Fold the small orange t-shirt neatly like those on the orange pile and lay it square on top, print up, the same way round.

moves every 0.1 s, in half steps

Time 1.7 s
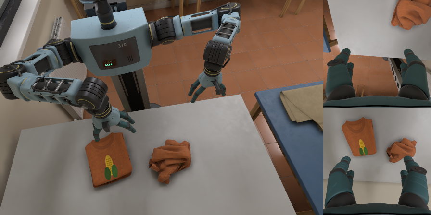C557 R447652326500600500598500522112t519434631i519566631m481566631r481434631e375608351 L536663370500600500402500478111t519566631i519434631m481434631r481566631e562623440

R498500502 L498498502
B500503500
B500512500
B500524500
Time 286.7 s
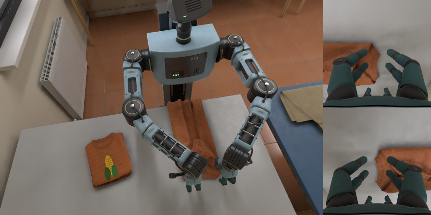C557 R516718297500600501486499599041t519471631i519529631m481529631r481471631e461662351 L552718302500600500514500401041t518529631i519471631m481471631r481529631e590661369

hold
hold
hold
R499500504500502500500 L498502502500498500500
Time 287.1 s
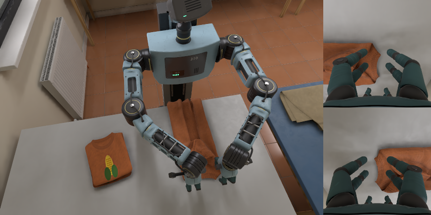C557 R516718297500600501486499599041t519471631i519529631m481529631r481471631e461662351 L552718302500600500514500401041t518529631i519471631m481471631r481529631e590661369

R499502504500504500500 L495504503502496500500
R499508506502508500500 L494508503502492500500
R501512506502510500500 L491512505504490501500
R501518506504514501500 L489518505504486501500
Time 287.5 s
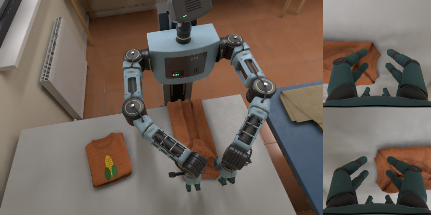C557 R516719297500600501490499599041t519471631i519529631m481529631r481471631e462663351 L551719302500600501517501402041t518529631i519471631m481471631r481529631e589662369

R501524506504516501500 L487524504504484501500
R501528506504518501500 L490530503504482501500
R501532506504518501500 L492532503504484501500
R501534506504514503500 L495536503504486501500
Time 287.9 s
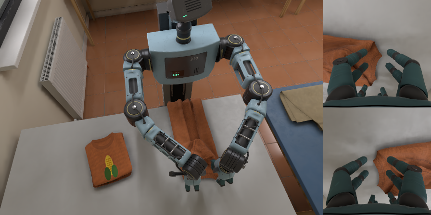C557 R516724298500600504499496600041t519471631i519529631m481529631r481471631e463665351 L549723303500600503526503404041t518529631i519471631m481471631r481529631e586664368

R499536504502510502500 L497538504504490501500
R499538504 L500538502
R499538504500504500500 L500538502
R499532504 L500532502
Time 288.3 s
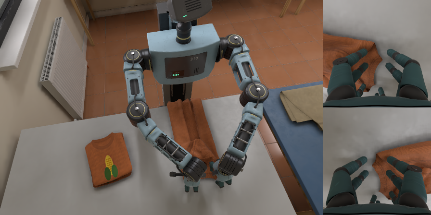C557 R516730298499600505503495600041t519471631i519529631m481529631r481471631e465668352 L549730303499600505530505405041t518529631i519471631m481471631r481529631e584667368

R500524502 L499524504
R499516504 L499514504
hold
Ri500500501
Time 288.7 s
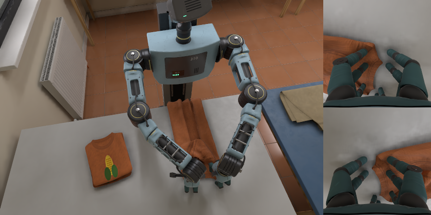C557 R516733298499600505504495600041t519471631i519529631m481529631r481471631e465669352 L549733303499600505530505405041t518529631i519471631m481471631r481529631e583669368

hold
hold
Rt500505500i500495500m500495500r500505500 L499502504t500495500i500505500m500505500r500495500
R499504506 L499504506
Ri500495500m500495500 Lt500495500i500505500m500505500
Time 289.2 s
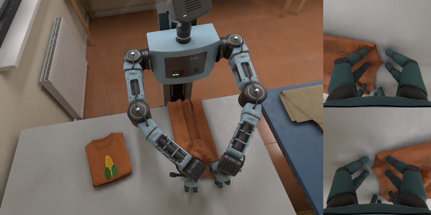C557 R516733298499600505504495600035t519475631i519526631m481526631r481473631e465669352 L549733303499600505530505405034t518525631i519474631m481475631r481527631e583669368

R499504508t500504500i500495500m500495500r500505500 L499504508t500494500i500505500m500505500r500495500
R499504508t500504500i500495500m500495500r500505500 L499504508t500495500i500505500m500505500r500495500
R499504508t500504500i500495500m500495500r500505500 L499504508t500494500i500505500m500505500r500495500
R499504508t500504500i500495500m500495500r500505500 L499504508t500494500i500505500m500505500r500495500
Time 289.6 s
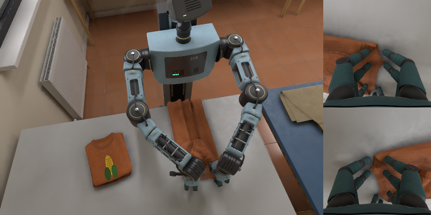C557 R516733299499600505504495600027t519480631i519523631m481521631r481477631e464670352 L548733304499600505530505405024t518518631i519478631m481479631r481523631e584669369

R499504508t500504500i500495500m500495500r500505500 L499504508t500494500i500505500m500505500r500495500
Rt500504500i500495500m500494500r500505500 Lt500494500i500505500m500505500r500495500
R499504506t500504500i500501500m500494500r500505500 L499504506t500494500i500499500m500505500r500495500
R499504506t500504500m500494500r500505500 L499502506t500494500i500499500m500505500r500495500
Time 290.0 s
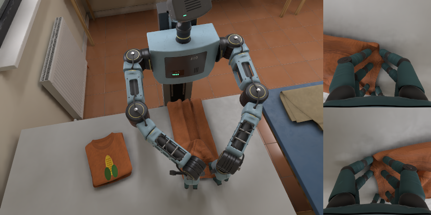C557 R516733300499600505504495600019t519485631i519519631m481516632r481482631e463670352 L548733305499600505530505405014t518511631i519480631m481484631r481518631e585669369

R499504506t500504500m500494500r500505500 L499502508t500494500m500506500r500495500
R499502508t500504501m500494500r500505500 L499502508t500494500m500506500r500495500
R499502508t500504500m500493499r500505500 L499502508t500494500m500506500r500495500
R499502506t500505500m500493499r500505500 L499502506t500494500m500506500r500495500
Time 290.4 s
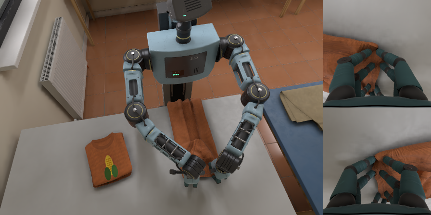C557 R517733301499600505504495600014t519489631i519520630m481511632r481487631e462670352 L548733306499600505530505405007t518504632i519481631m481488632r481514631e586669369

R499502504t500506500m500493500r500505500 L499502506m500507500r500494500
Rt500505500m500494500r500506500 Lm500507499r500494499
Rt500505500m500496500r500506500 Lm500503499r500493500
Rt500506500m500499499r500506500 Lr500493499
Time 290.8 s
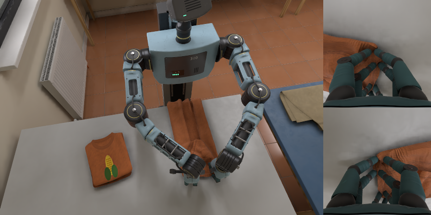C557 R517733302500600505504495600009t519496631i519521631m481509632r481491632e462670352 L548733306499600505530505405004t518501632i519480631m481491632r481510632e587669369

Rr500507499 Lr500493499
Rr500508499 Lt500498499i500501500m500505498r500496498
Rt500506497i500491498m500487495r500512495 Lt500489493i500516494m500520490r500482490
Rt500515490i500475490m500471485r500526484 Lt500480487i500531485m500534479r500468479
